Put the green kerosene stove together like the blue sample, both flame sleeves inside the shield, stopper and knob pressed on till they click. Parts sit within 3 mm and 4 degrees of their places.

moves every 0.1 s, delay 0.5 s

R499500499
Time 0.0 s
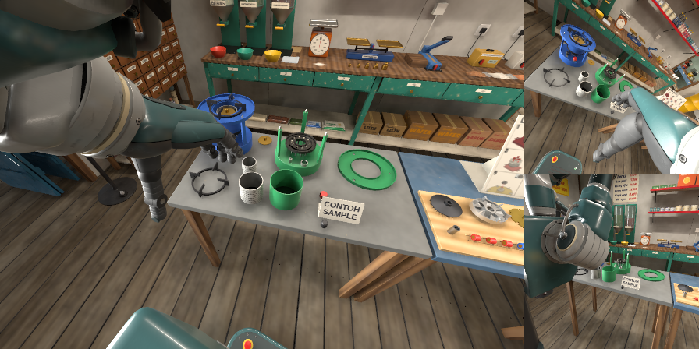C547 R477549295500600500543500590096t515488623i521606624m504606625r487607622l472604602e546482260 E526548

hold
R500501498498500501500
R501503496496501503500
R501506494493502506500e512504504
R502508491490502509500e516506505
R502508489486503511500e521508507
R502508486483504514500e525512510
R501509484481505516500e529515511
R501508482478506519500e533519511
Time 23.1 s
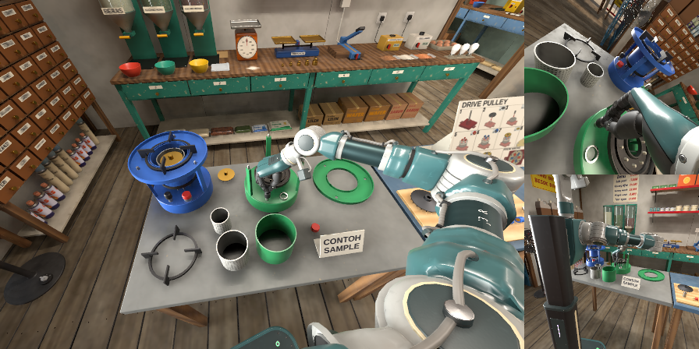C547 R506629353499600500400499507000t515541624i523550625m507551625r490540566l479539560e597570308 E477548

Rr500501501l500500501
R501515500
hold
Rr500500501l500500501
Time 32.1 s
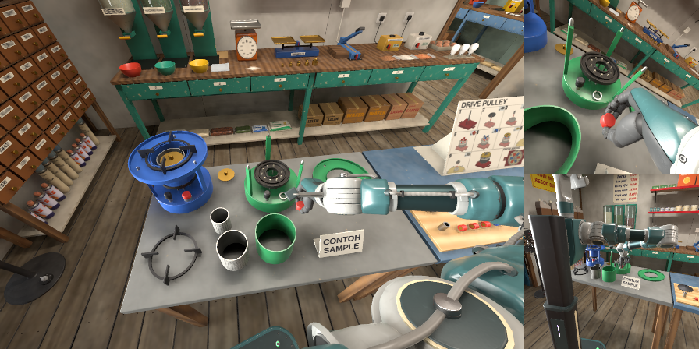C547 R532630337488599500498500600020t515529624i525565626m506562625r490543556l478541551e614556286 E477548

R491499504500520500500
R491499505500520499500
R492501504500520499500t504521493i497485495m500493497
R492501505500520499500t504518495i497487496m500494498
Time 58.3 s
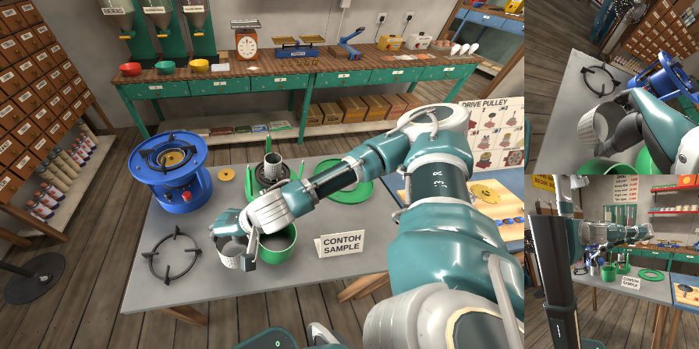C547 R480632307499600501404498527084t515494624i521593625m503593626r487589622l474584611e577555324 E477548

R501478501
R501465503500501499500
R502457505e510468492
R505451510500502500500e516466486
R508450518500504500500
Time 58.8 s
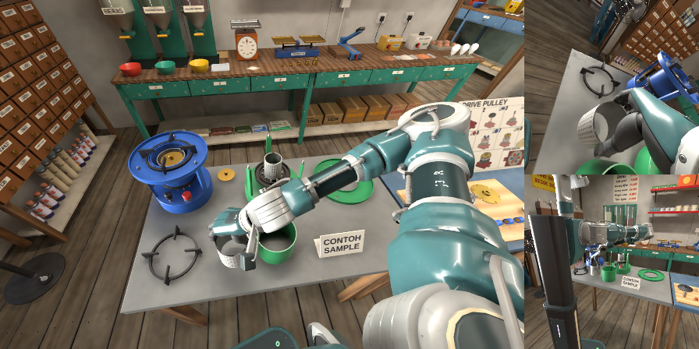C547 R480632307499600501404498527084t515494624i521593625m503593626r487589622l474584611e578555324 E477548

R513454527500506499500
R515459534500506499500
R517462537500507499500
R517464538500507499500
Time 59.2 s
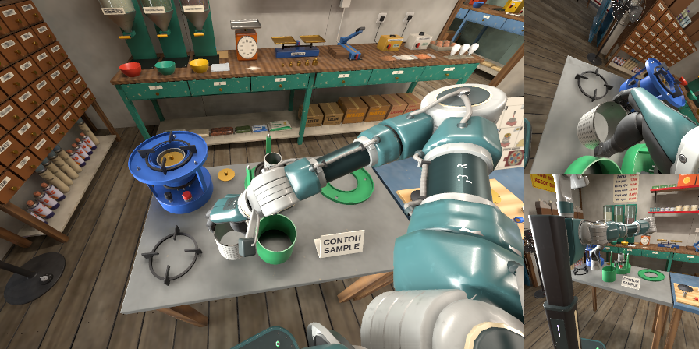C547 R480617309499600501404499528084t515494624i521593625m503593626r487589622l474584610e580546322 E477548

R517465539500507499500t499519503m501491499
R518468541501508499500
R520475544501509499500
R521484547500509499500e504499495
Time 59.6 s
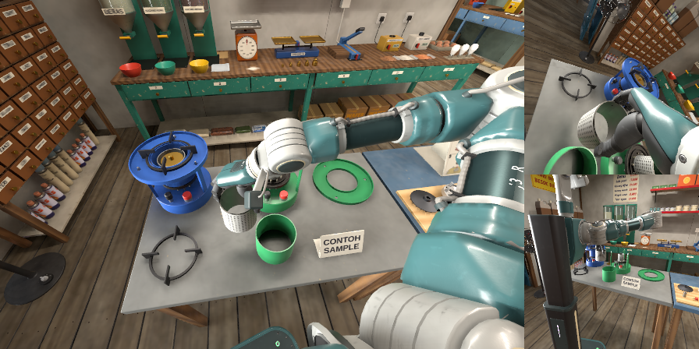C547 R485601320499600501406499535084t515494624i521593625m503593626r487589622l474584610e589537314 E477548

R522492549500509499500e503500497
R522499550501509499500e499502501
R522509548501509499500e499505503
R520519544501509499500e497506505
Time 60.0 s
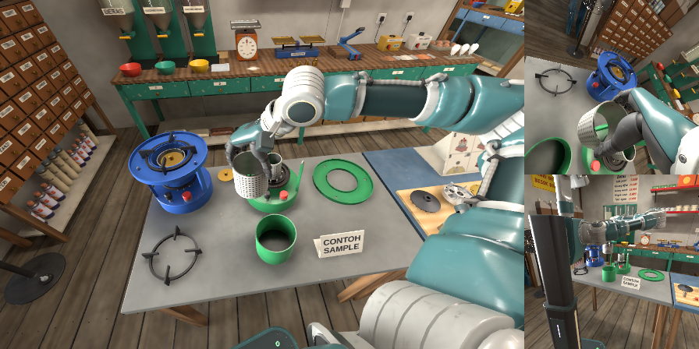C547 R494585339500600501411500546085t515493624i521593625m504594625r487589622l474585610e595536309 E477548

R515534533501507499500e496508506
R509544521501504500500
R504546508
R501540501
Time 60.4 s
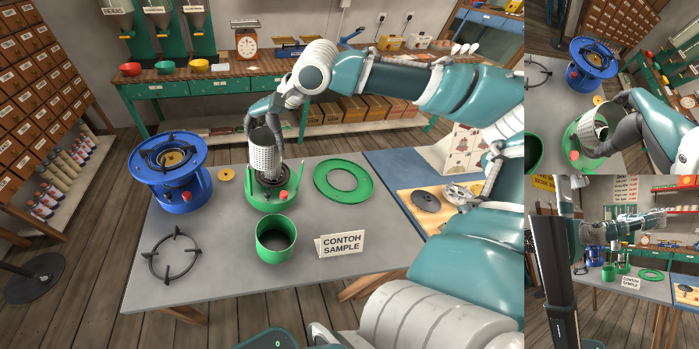C547 R503583360502600500418501557085t515493624i521593625m504594625r487589622l474585610e595535308 E477548

R499529498
R499519498
R499508498
hold
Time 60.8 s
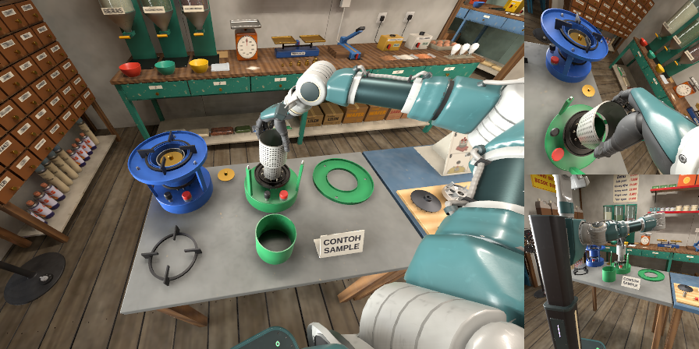C547 R509597373502600500423501563085t515493624i521593625m504594625r487589622l473585610e594538310 E477548

hold
hold
hold
R499503499500501500500
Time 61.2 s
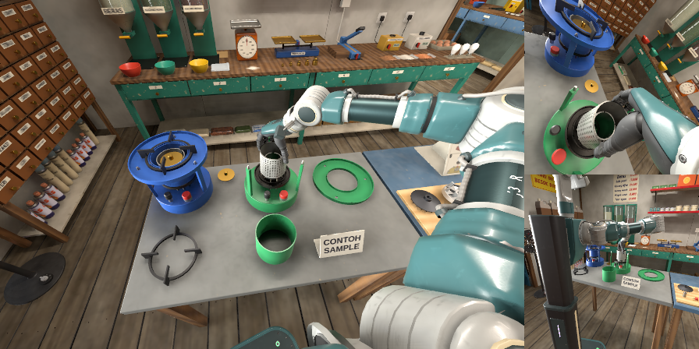C547 R509609373502600501423501563085t515493624i521593625m504594625r487589622l473585610e593542312 E477548

R498506498
R498510498501501500500
R499510498
R500509498
R499505498t499519503
R499502498
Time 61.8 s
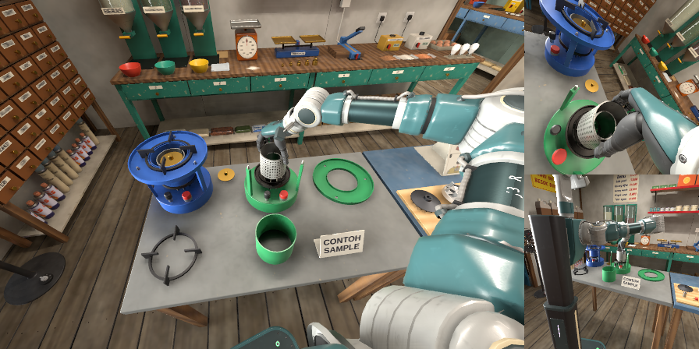C547 R509609373502600501423501564085t515493624i521593625m504594625r487589622l473586610e593543312 E477548

hold
hold
hold
hold
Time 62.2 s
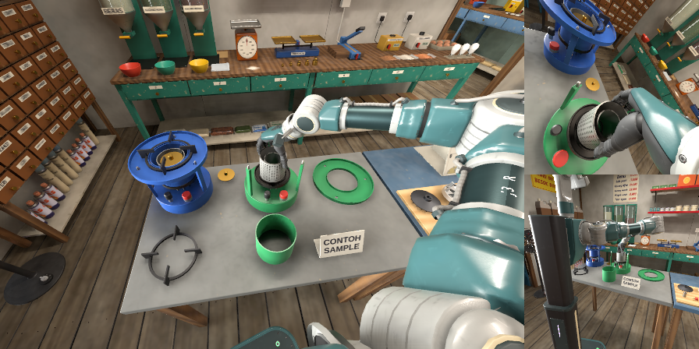C547 R509614373502600502423501564085t515493624i521593625m504594625r487589622l473586610e593544312 E477548

R499500499500499500500t500509502i499493501m501495500r500499500
Rt500501500i500499500m500499500r500499500l500499500
R500499499t500499500i500501500m500501500r500501500l500501500
R500497498500501500500t500499500i500502500m500502500r500502500l500503499e499496500
R500488498t500499500i500502500m500503500r500503500
R499478498t500499500i500503500m500503500r500504500l500505499
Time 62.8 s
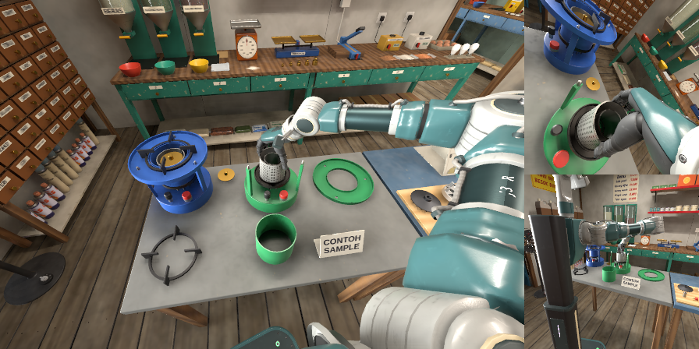C547 R509614373502600502423500564086t515493624i521593625m504594625r487589622l473586610e593544312 E477548

R498474499500499500500t500493497i500510499m500511500r500513500l499514495
R495473500499498499500t500495498i500510499l499517493
R488469505498498499500t500497499i500508498m500508499r500511499
R480465509498497499500t500501501i500502499r500507499
